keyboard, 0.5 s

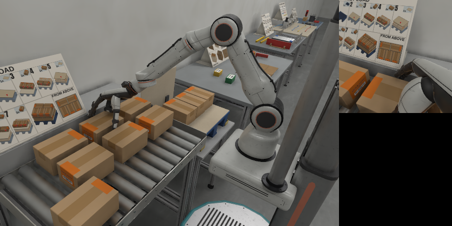R -259 663 1006, -28 88 -40, -83 -1 55, 130, tips 22 -9 177, 33 142 178, 9 142 178, -14 57 94, -31 55 85. Base. Camera 816, 5 51 86, 100 -9 0

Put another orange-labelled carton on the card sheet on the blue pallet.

> f10 s1 x13 thumb 0 8 0 index 0 -1 0 middle 0 -9 0
